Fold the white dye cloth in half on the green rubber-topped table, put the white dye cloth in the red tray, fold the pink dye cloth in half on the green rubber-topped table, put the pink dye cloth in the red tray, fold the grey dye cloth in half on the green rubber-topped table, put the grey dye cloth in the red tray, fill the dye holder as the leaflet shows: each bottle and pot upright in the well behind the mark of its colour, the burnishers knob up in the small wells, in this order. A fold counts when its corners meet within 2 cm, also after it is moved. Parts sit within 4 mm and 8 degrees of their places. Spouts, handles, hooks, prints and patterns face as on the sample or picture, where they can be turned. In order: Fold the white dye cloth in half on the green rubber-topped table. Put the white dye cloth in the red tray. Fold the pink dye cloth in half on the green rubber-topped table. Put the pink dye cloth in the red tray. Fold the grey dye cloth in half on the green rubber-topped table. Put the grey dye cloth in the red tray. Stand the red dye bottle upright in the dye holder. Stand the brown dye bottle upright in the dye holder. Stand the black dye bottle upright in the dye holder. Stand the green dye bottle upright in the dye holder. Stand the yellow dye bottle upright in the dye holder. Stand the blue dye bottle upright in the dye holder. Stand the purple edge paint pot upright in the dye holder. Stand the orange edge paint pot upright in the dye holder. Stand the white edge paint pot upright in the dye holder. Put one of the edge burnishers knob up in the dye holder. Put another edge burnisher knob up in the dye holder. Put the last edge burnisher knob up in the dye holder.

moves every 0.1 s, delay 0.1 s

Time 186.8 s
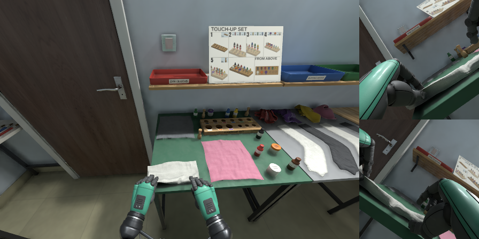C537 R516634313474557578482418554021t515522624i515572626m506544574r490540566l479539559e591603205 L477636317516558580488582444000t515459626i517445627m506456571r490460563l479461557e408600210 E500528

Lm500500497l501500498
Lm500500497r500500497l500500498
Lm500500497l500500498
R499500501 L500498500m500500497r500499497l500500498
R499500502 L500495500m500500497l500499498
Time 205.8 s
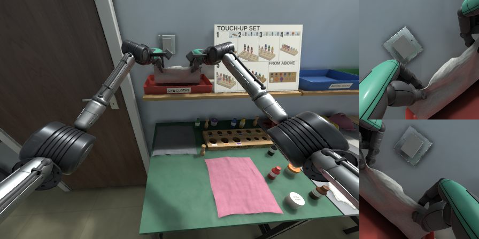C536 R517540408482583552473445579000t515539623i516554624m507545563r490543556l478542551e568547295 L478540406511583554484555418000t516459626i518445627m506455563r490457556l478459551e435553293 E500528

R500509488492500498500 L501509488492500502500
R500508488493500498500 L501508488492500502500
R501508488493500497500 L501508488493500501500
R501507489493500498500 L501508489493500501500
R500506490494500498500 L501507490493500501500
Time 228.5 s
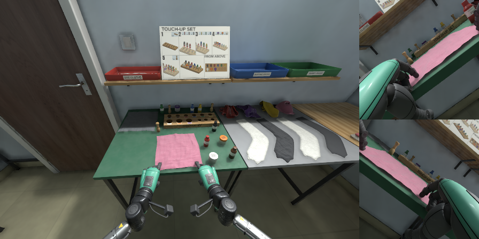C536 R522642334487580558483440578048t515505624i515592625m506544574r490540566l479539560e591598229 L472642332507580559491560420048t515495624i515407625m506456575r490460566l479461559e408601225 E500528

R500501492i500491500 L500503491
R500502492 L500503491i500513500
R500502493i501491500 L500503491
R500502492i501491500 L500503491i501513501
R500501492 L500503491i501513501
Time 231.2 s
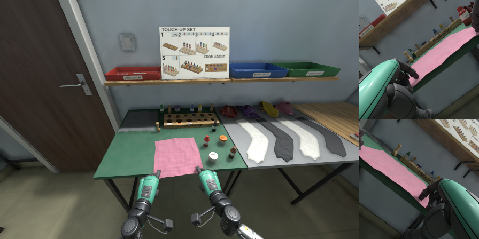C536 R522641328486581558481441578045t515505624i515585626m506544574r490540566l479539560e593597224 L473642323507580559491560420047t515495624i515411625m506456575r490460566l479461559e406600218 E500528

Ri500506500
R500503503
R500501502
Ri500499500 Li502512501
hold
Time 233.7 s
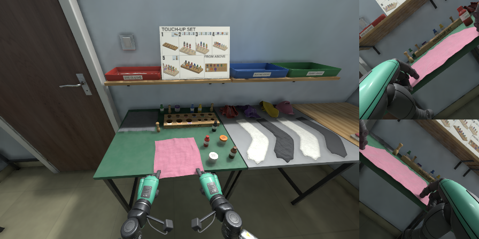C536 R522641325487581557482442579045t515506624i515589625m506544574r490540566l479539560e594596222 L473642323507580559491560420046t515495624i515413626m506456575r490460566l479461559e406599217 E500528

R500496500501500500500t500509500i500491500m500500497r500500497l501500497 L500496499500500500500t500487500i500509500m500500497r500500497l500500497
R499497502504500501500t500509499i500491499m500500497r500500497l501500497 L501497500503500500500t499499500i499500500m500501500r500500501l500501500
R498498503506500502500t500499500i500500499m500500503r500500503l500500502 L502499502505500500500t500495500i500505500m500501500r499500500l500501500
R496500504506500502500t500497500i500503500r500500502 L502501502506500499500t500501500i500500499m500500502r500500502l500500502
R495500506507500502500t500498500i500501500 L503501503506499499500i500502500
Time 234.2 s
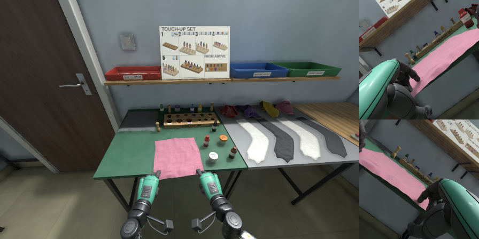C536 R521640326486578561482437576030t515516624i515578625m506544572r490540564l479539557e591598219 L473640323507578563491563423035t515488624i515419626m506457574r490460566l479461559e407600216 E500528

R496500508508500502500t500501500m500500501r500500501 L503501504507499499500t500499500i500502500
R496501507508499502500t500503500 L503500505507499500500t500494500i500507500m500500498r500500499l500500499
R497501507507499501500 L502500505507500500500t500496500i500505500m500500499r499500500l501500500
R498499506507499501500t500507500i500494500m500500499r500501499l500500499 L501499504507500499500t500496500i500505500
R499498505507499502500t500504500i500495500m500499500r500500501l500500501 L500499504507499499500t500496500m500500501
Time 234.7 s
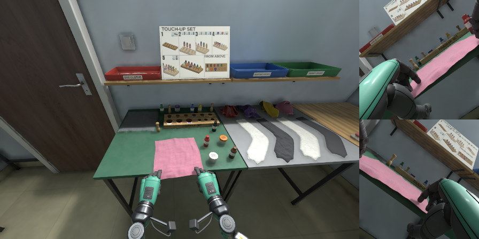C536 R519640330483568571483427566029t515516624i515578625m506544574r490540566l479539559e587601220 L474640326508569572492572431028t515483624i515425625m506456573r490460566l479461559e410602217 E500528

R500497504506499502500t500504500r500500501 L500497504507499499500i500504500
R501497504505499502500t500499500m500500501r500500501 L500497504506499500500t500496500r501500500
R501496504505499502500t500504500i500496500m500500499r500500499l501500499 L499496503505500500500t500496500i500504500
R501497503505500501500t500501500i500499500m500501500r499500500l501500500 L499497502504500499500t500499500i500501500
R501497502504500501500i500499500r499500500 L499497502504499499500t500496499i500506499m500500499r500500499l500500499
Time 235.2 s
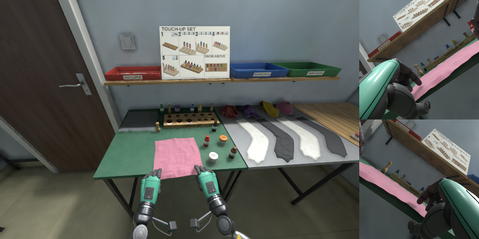C536 R519638332480560577485420558021t515521624i515572625m506543574r490540566l479539559e588600223 L474638328508561579494579440020t516478624i515430626m506456574r490460566l479461560e410602219 E500528

R500498501t500506499i500494499m500501500r500500499l500500499 L500498502t500499500i500501500m500500501r499500500l499500500
R500499501t500501500i500499500m500500501r501500500l500501500 Lt500497499i500504499m499500500l500500499
Rt500503500i500498500l500500499 Lt500491498i501509498m500500498r500499498l500500498
Rt501508499i501493499m500500498r500501498l500500499 Lt499500500i500501500m499500500r501500500l501500500
Rt500501500i500499500m500500499r499500500l500499500 Lt500496499i500504499m500500499r500500499l501500500
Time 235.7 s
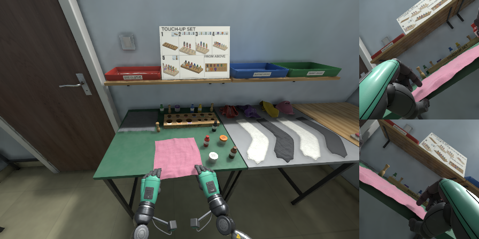C536 R519637333479558579485418556017t515524624i516570625m506544574r490540566l479539559e588600224 L474638328507558581495581442013t516474623i516435624m506456574r490460566l479461559e411602219 E500528

Rt500507499i500493499m500500498r500500499l500500499 Lt500504501i499493501m500500502r500500501l500500501
Rt499495501i499504501m500500502r500500502l500500501 Lt500503501i499495501l500500501
Rr500500501 Lm500500501r500500501
hold
Rt500498500
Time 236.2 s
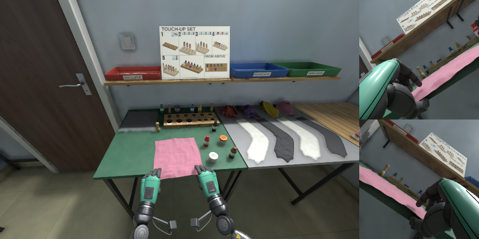C536 R519637333479558579485418556014t515526624i515568625m506544574r490540566l478539559e588600224 L474638328507559581495581442016t515475624i515431625m506456574r490460566l479461559e411602219 E500528

Rt500503500i500498500 Lt500497500i500502500
R501499499t501509498i501492498m500500498r500500499l501500499 L500499499t501492499i501508499m500500498r500500499l500500499
Rt500504500i500495500m500500499r500500501l501500500 Lt500495500i500504500m501500500r499500500l501500500
R501499499t500504499i500496499r500500499 L499498499t500496499i500505499m500500499r500500499
R500499499t499498501i499502501m500500501r500500501 L499498499t499501500i499500500m500500501r500500501l500500501
R500499499i500501500
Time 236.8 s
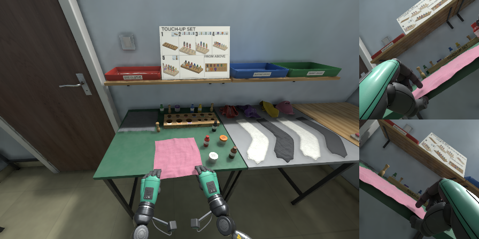C536 R520637333479558579485418556008t515530624i516564625m506544573r490540566l479539559e589600224 L474637328507559581495581442009t515470624i516436625m507457574r490460566l479461559e411602219 E500528

R500499499t500503500i500497500m499500500r500500499 L500498499501500500500t500497499i500504499m500500499r500500499l500500499
R501499499t500501500i500499500m500500501r500501500 L500498499t500500501i500501501m500500501r500500499l501500500
R501499499t500505500i500497500r500501500 L500498499t500497501i500503501
R500499499501500500500i500497500r500500501 L500498499i500502501m500500501r500500501
R500498499t500504500 Lt500496500i501506500
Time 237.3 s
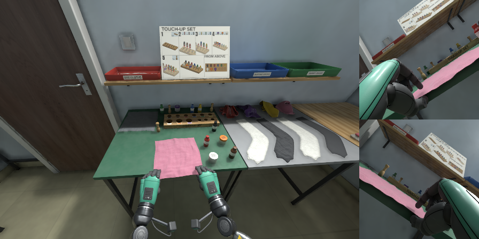C536 R520636332479558579485418556006t515532624i516562625m506543575r490541566l479539559e589600223 L474636327507558581495582442006t515469624i515439626m506457574r490460566l479461560e410602219 E500528

R500498499t500504500i500496500 L500499499t500495500i501507500
Rt500504500 L500499499t500495500i501506500
R500500499t500504500i500497500 L500499499t500495500i501507499
Rt500504500i500496500 Lt500495500i501507499
Rt500504500 Lt500495500
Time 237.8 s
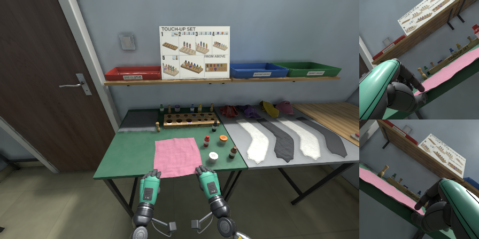C536 R520636332479557579485418555000t515537624i516558625m506544575r490540567l479539559e589599223 L474636327507558581495582442000t515463625i517447626m506457574r490460566l479461560e410602218 E500528

Rt500504500i501496500 Lt500494499i501506498
Rt500504500i501496500 Li500503499
Rt500505500i501495500 Lt501489496i502510496m500500499r500500498l500500499
Rt500506500i501494499 Lt502482494i503517494m500500497r500500497l500500497
Ri501493498 Lt502478492i504520492
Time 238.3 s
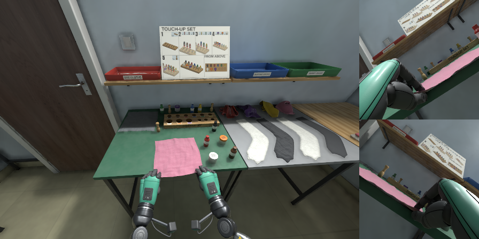C536 R520636331479557579485418555000t515541625i517555626m506544575r490540567l479539559e589599223 L474636327507558581495582442000t515463625i517448626m506457574r490460566l479461559e410602218 E500528

Rt500506498m500500499r500500499 Lm500500497r500500497l501500497
Rt501514495i502485495m500500497r500500498l500500498 Lt502478492i504520491m500500497r500500497l501499497
Rt501520493i503479492r500500497 Lm500500497
Rt502522492i504478491m500500497r500500497l501500497 Lm500500497r500500497l500500498
Rm500500497r500500497 Lm500500497r500500497l500500498
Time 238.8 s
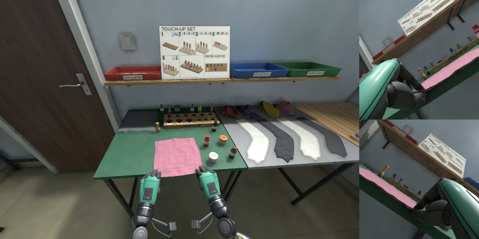C536 R520636331479557579485418555000t515541626i517552626m506544572r490540564l479539558e589599223 L474636327507558581495582442000t515461625i516447626m506456569r490460561l479460555e410602218 E500528

Rt502522492m500500497r500500497l501501497 Lm500500497l500500498
Rm500500497r500500497 Lm500500497r500499497l500499498
Rm500500497r500500497l500500498 Lm500500497
Rm500500497r500500497l500500498 Ll500499499
R500499500m500500497l500500498 L500499500m500499498r499499499l500499499
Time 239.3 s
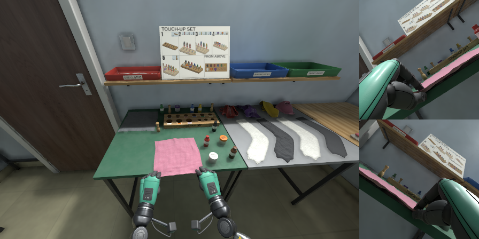C536 R520636331479557579485418555000t514542626i517551626m506544568r490540560l479540554e589599223 L474636327507558581495582442000t515461625i516447626m507456565r490459557l479460552e410602218 E500528

R500496499499500501500m500500497r500501498l500501498 L499496499500500499500
R500492497498500502500m500500497 L499493497499500498500m500499499r500499499l500499499
R500489496497501503500m500501498r499501498l500501499 L499490496498499497500r500498499
R500488495496502503500r499501499l500501499 L499488495497499496500
R499486494495502504500m500501499 L499486494497498495500
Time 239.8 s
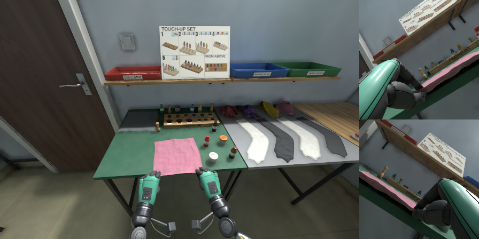C536 R520633330478559578489419558000t514542626i517552626m506544563r490541557l479541552e590599220 L474633326509559580498580441000t515461625i516447626m506455563r490458556l478458551e409601216 E500528

R499485493495502505500i504480491r500502499 L499485493497498495500
R499484492495501503500e498499486 L499485493496499496500
R498484491495501501500e499498487 L499485492496500498500
R498485489496501500500 L498484491496501499500
R498486489496501500500 L499486491496501499500
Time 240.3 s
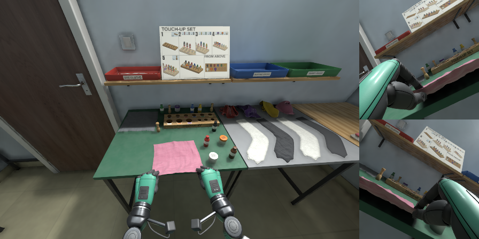C536 R519626326477564573494424565000t514542625i516552626m506545563r490543556l478541551e589598214 L473626323511564576504577436000t515461625i516447626m506455563r490457556l478458551e408599212 E500528

R499488491496501500500 L499488492496501500500
R499490492497501500500 L498490493497501500500
R499491492497501500500 L498491493497501500500
R499493493497501500500 L499493494
R499496496 L500495497499500500500
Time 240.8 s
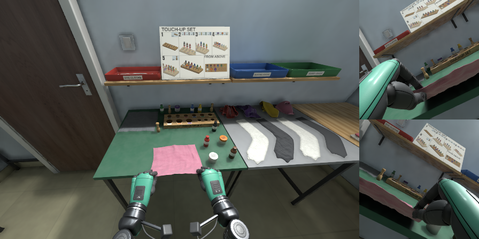C536 R518620321478569569495428570000t514543625i516552626m506545563r490543556l478541551e591597212 L472620318513569572504572431000t515461625i516447626m506455563r490457556l478458551e404597209 E500528

hold
hold
R500500500 L500500500
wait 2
R500497502497500499500 L500497502497500500500
R500495505495500499500 L499495505494500500500
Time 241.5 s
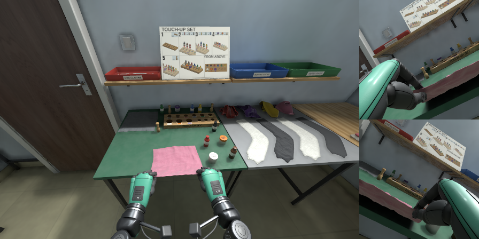C536 R518619320478570568495430571000t514543625i516552626m506545563r490543556l478541551e592596213 L472619317513570571504571430000t515461625i516447626m506455563r490457556l478458551e404596209 E500528

R500494507494500500500 L499494507493500499500
R499495506493500500500 L500494506493500499500
R499494506492500499500 L499494506493499499500
R499493507492500499500 L499494507492500500500
R500494508492500499500 L499494508492500500500
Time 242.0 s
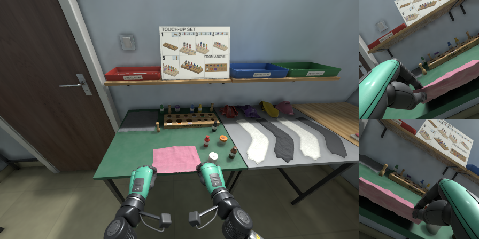C536 R518616323479578559495439579000t514543625i516552626m506545563r490543556l478541551e595596221 L472617320514578561505561421000t515461625i516447626m506455563r490457556l478458551e403597215 E500528

R499494508492499499500 L500494508491500499500
R499494509491499500500 L500494508491500499500
R499494510490500500500 L499494509490500499500
R499494511489500499500 L499494511490500499500
R499495512489500499500 L499494512489500499500
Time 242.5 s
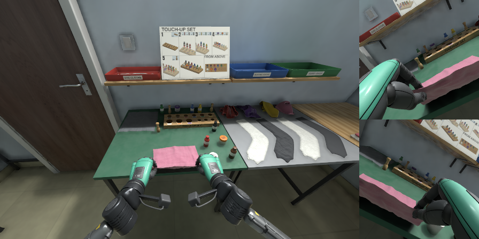C536 R518614327479586547494451587000t514543625i516553626m506545563r490543556l478541551e596595230 L472614324514586549506549413000t515461625i516447626m506455563r490457556l478458551e402598222 E500528

R499496513489500499500 L499496512488499500500
R499497513488500499500 L499497513488499500500
R499497514487499499500 L499497514488500499500
R499498516487499499500 L498498515487500498500
R499499517487499499500 L498499517486499499500
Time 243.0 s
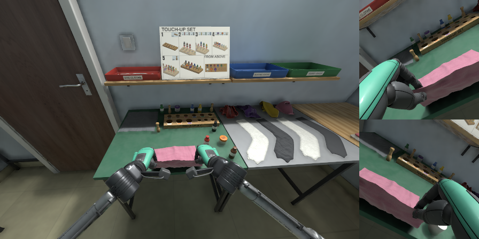C536 R517613334481595525493473596000t514543625i516553626m506545563r490543556l478541551e592594247 L471613331515595528507527404000t515461625i516447626m506455563r490457556l478458551e406599239 E500528

R498499518486500498500 L498500518486499499500
R498499520486500498500 L498499518486500499500
R498500520486499499500 L498500519486500499500
R498501520486499499500 L498500520486499499500
R498501520486500499500 L498500520486499498500
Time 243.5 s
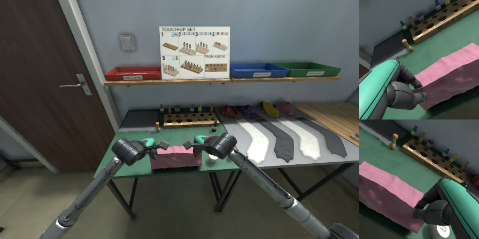C536 R516613343483598500491499600000t513543625i516553626m506545563r490543556l478541551e583592262 L470613339517599502508501400000t515461625i516447626m506455563r490457556l478458551e414598255 E500528

R498501521487500498500 L498501519487499498500
R498502521488499498500 L498502519488500499500
R498505520490499499500 L498505519490500499500
R498508520491500499500 L498508520491499499500
R498511520492500499500 L498511519492499499500
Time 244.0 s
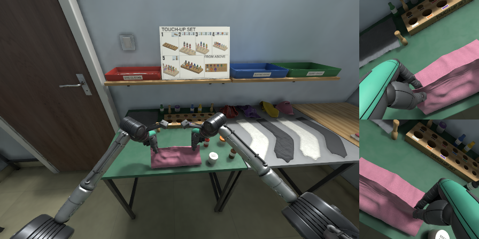C536 R515615353485596478491521597000t513543625i516553626m506545563r490543556l478541551e573586275 L470615349520596481508479403000t515461625i516446626m506455563r490457556l478458551e421593268 E500528

R498512519492500499500 L498512518492499499500
R499512517493500499500 L498512517493499500500
R499512516493500499500 L498512515493500500500
R499511514494500499500 L499511513494500499500
R498511512495500499500 L499511512495500499500
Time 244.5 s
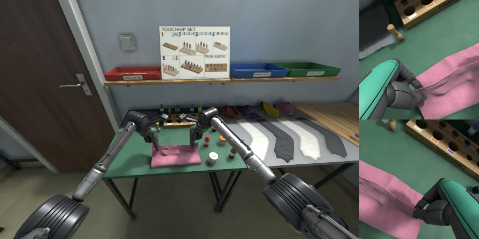C536 R515621361486593465490534593000t513543625i516553626m506545563r490543556l478541551e565581282 L469621357520592468509466407000t515461625i516446626m506455563r490457556l478458551e425589275 E500528

R498511511495500499500 L498510511495499500500
R499510510495500499500 L499510510495499500500
R500509510496500500500 L499510509496500499500
R500510509497500500500 L499510508496500499500
R499510508496500499500 L499510508496500500500
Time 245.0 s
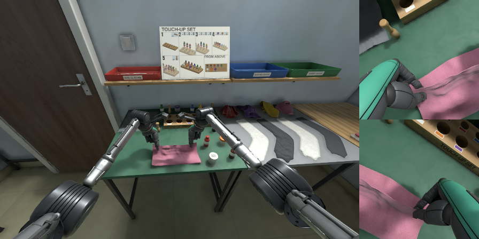C536 R514627367487588455490544589000t513543625i516553626m506545563r490543556l478541551e555573289 L469627362522588458509456411000t515461625i516446626m506455563r490457556l478458551e431584282 E500528

R499510507496500499500 L499509507497500500500
R498509507497500499500 L499509507497500500500
R499509506497500499500 L499509506497499500500
hold
hold
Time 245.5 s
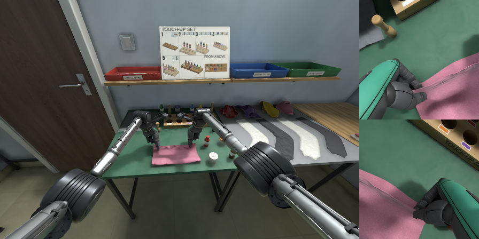C536 R514632370488585449491550586000t513543625i516553626m506545563r490543556l478541551e543561294 L468632366522585452509450414000t515461625i516446626m506455563r490457556l478458551e435579286 E500528

hold
hold
L500500500
hold
R500500500t504519493i504480492m500500501 Lt502481493i504521492
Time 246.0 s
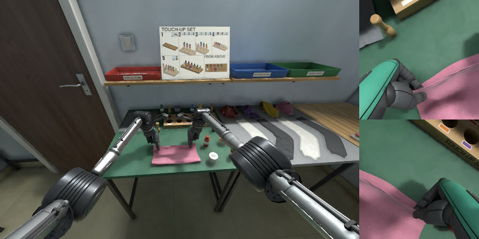C536 R514632371488585449491550586000t513543625i516553626m506545563r490543556l478541551e543561294 L468632366522585453509450414000t515461625i516446626m506455563r490457556l478458551e435579286 E500528

R501501500t503511496i502488495m500500502r500499502l500499501 L500500498t501488496i502513495m500501504r500501502l500500502
R500501500500499501500t503502498i501496498m500499507r500498507l501498506 L500500497500499500500t501497498i501503498m500502508r500502506l501503504
R500501500t502492499i499508500m500497509r500498506l501498505 L499500498t500505499i499492499m500501507r500502509l501502506
R500500499500499500500t503496499i500502500m500498508l500499504e506502500 L499499499500499500500t500499499i500496500m500500506l500501504
R500500500501499500500t503492499i499508500m500500506r500500502l500500502 Lt500505499i499490498m500499505r500501505l500500502
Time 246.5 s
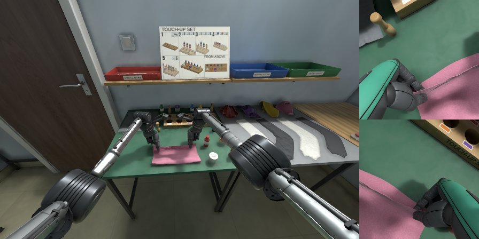C536 R514632371488585449490550586000t513540625i516554626m506543569r490541562l479539556e542560295 L468632365523585453510450414000t515463625i516447626m506457569r490459561l479460555e434580285 E500528

Rt501496500i500503500m500501502r500500502l500500502 L500500500501500500500t500501500i500496500m500500502r500500502l500500502
R500499500501500501500t500492500i499507499m500501501r500500502 L500499501502500500500t500507500i499493500m500500502r500500501
R500499500t499491501i499508500r500500502l500500502 Lt500508501i499492501
R500500500501500500500r500500502 Ll500500501
Rt500496500 L501500500
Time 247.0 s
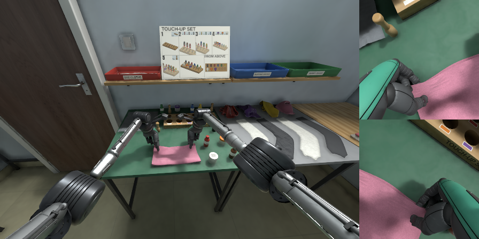C536 R514632371488586450489549587007t515530624i516563625m507544574r490541564l478539558e546562294 L468632365523586455511451413008t515469624i516437625m507456574r490460566l478460558e434581285 E500528

Lt500502500
Ll501500501
Ri500502500
hold
R500498501501500500500 L500498500501500500500
R500494503504501500500 L500494503504500501500
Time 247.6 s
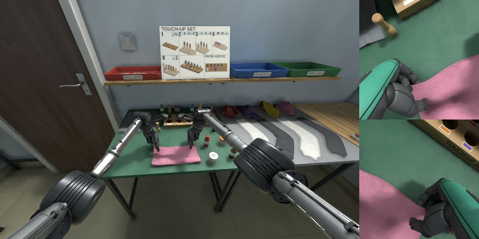C536 R514632371488587451489548587013t515527624i515567625m507544574r490541566l478539559e547563294 L468632365523586455511452413014t515474625i515433626m507456574r490460566l479460559e434581284 E500528

R500490504506501501500t500499500 L499490504507500501500
R501488502508500501500 L500488502508500501500
R500485499509500501500i500501500 L500486499509500501500t500501500i500499500
R500484497511501501500t500499500 L500484498511501501500
R500483496512501502500t500498500i500501500 L500483497513501501500t500502500i500498500
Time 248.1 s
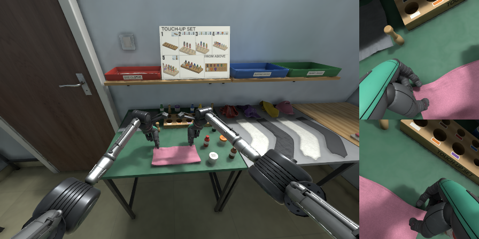C536 R514626372487592463490536593015t515526624i515568625m507544574r490541566l478539559e556570291 L468626367521592467511464407015t515474625i515432626m507456574r490460566l479460559e431584281 E500528

R500483495513501502500 L500483497514501502500
R500482493514501502500i500502500 L501483495514501502500t500502500
R501483491515501502500t500499500 L501483493515501502500i500499500
R501484489516500502500t500499500 L501485491515501502500i500499500
R501485486515500502500 L501486488515501501500t500501500
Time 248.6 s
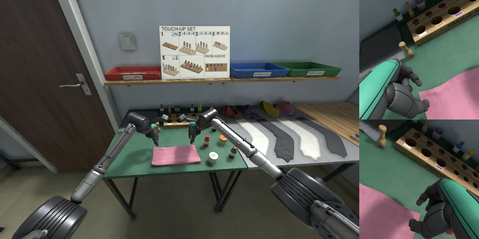C536 R514617370484598492491507599018t515524624i515570625m507544574r490541566l478539559e574580281 L468617365517598495510493401018t515476625i515430626m507456574r490460566l479460559e423592271 E500528

R501487483514500502500t500499500i499501500 L502487485514501501500i499499500e483510478
R501489482513501502500t500499500 L502489483513500501500t500501500
R501491482512501502500 L502491482512500501500i500499500
R501492483510500501500t500499500i500501500 L502493483510501501500t500501500
R501494484509500501500t500499500 L502494484509501501500i500499500
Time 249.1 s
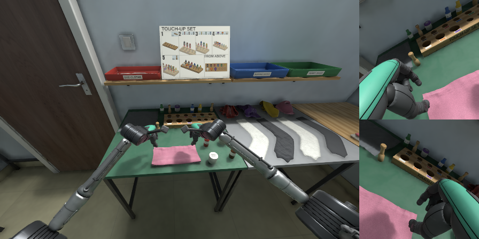C536 R515611361482597515492483598019t515523624i515571625m507544574r490541566l478539559e584585270 L469611357516597518509517402019t515477625i515429626m507456574r490460566l479460559e415596259 E500528

R502495486508500501500 L502496486508500501500
R501497489506500501500 L501497489506500501500
R501498494503500500500 L501498494503500500500
R500499498501500500500 L500499498
L499500500500500500500
